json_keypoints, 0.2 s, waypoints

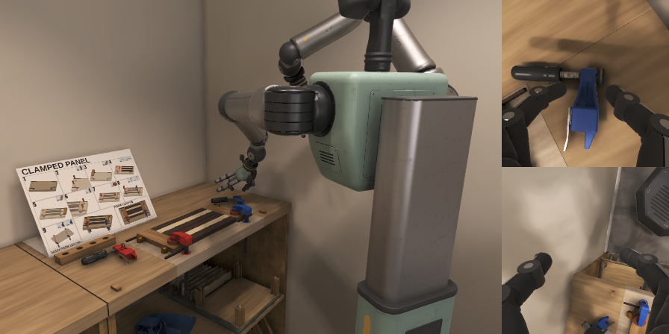R 427 -86 1254, -9 -48 -87, -66 69 -31, 69, tips 0 -44 145, 23 103 129, 0 43 147, -23 103 129. L 766 87 929, 59 10 -80, -5 -99 -16, 38, tips 0 29 145, 23 -102 130, 0 -27 146, -23 -98 133. Base. Camera -655 650 1413, 89 -39 -24, -40 -92 1
{"right": {"points": [438.8, -28.6, 1358.7, 456.7, -116.8, 1267.7, 398.1, -55.3, 1240.3], "thumb": [0.0, -44.2, 144.9], "index": [23.0, 102.8, 129.0], "middle": [0.0, 42.8, 146.6], "ring": [-23.0, 102.5, 129.0]}, "left": {"points": [695.6, 74.8, 1025.3, 764.7, 58.3, 924.3, 767.5, 116.0, 933.7], "thumb": [0.0, 29.3, 144.9], "index": [23.0, -101.7, 130.0], "middle": [0.0, -26.9, 146.4], "ring": [-23.0, -98.3, 132.9]}, "base": [0.0, 0.0, 0.000]}

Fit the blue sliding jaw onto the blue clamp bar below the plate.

{"right": {"points": [439.1, -29.0, 1358.6, 457.2, -117.4, 1267.7, 398.4, -55.7, 1240.1], "thumb": [0.0, -44.5, 144.9], "index": [23.0, 102.1, 129.3], "middle": [0.0, 43.2, 146.5], "ring": [-23.0, 102.6, 128.9]}, "left": {"points": [698.4, 76.9, 992.1, 767.4, 60.4, 891.0, 770.2, 118.2, 900.4], "thumb": [0.0, 29.2, 144.9], "index": [23.0, -103.5, 129.1], "middle": [0.0, -26.5, 146.9], "ring": [-23.0, -102.5, 128.3]}, "base": [-0.1, 0.0, 0.000]}
